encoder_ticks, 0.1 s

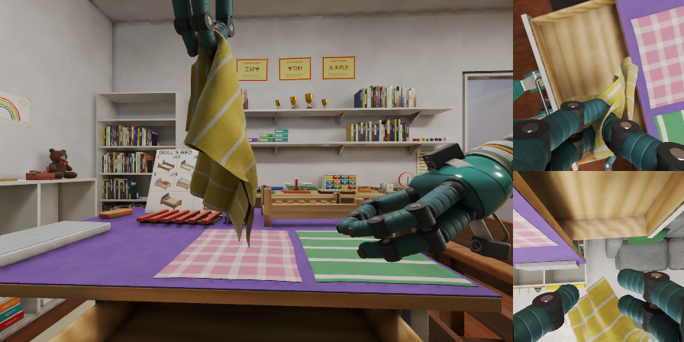R joints 52 75 -25 121 126 -49 -146, 426 -98 896, 0 91 -42, -100 0 1, 29, tips 0 -24 145, 12 23 146, -12 23 146. L joints 149 55 -77 96 -56 108 60, 419 76 1110, 1 11 -99, 95 -32 -2, 0, tips 0 7 146, 12 -1 147, -12 -2 147. Torso joints 368. Base. Head 3 0. Camera 183 5 963, 100 5 0, 5 -100 0
2643,2907,1765,3422,3486,1492,387,29,0,-24,145,12,23,146,-12,23,146,3746,2673,1170,3146,1407,3278,2729,0,0,7,146,12,-1,147,-12,-2,147,368,0,0,2048,2081,2048

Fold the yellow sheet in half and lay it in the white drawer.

2643,2907,1765,3422,3486,1492,387,30,0,-24,145,12,23,146,-12,23,146,3738,2681,1182,3156,1403,3272,2648,0,0,-21,128,12,21,134,-12,21,134,368,0,0,2048,2081,2048
